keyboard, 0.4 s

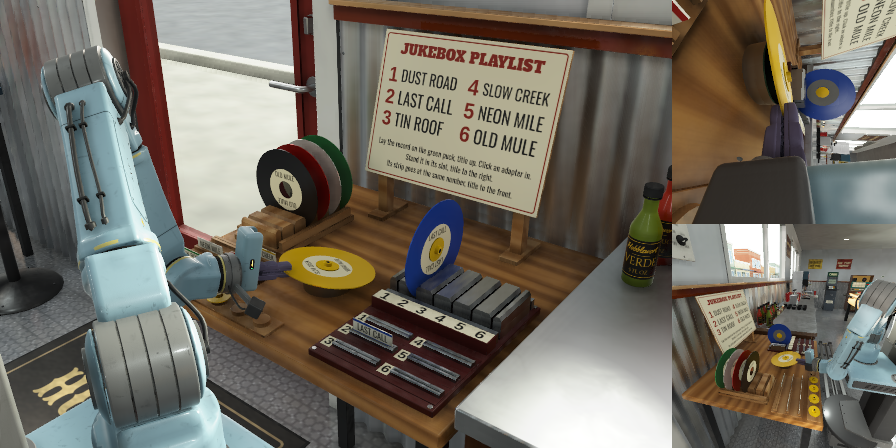R -109 590 1031, 87 21 44, 18 -98 10, 1. Base. Camera 647, -1 44 90, 100 3 0

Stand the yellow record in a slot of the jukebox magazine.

> a8 r69 s4 i2 e10 j15 x1
